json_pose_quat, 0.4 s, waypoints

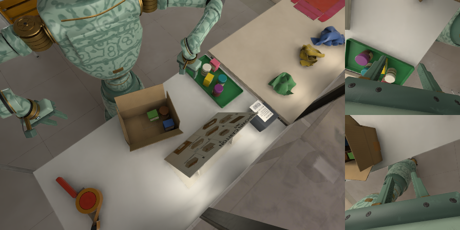R 358 -317 1042, 1 26 -97, -1 -97 -26, 40. L 364 307 957, -3 10 -99, -92 -38 -1, 73. Base. Camera 811 -87 1765, -32 23 -92, 50 86 5
{"right": {"position": [0.358, -0.317, 1.042], "rotation": [0.132, -0.991, 0.006, -0.002], "gripper": 0.040}, "left": {"position": [0.364, 0.307, 0.957], "rotation": [0.033, -0.831, 0.554, 0.039], "gripper": 0.073}, "base": [0.000, 0.000, 0.000]}

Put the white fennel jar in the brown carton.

{"right": {"rotation": [0.131, -0.991, 0.006, -0.002]}, "left": {"position": [0.323, 0.460, 0.914], "rotation": [0.022, -0.909, 0.415, 0.038]}}
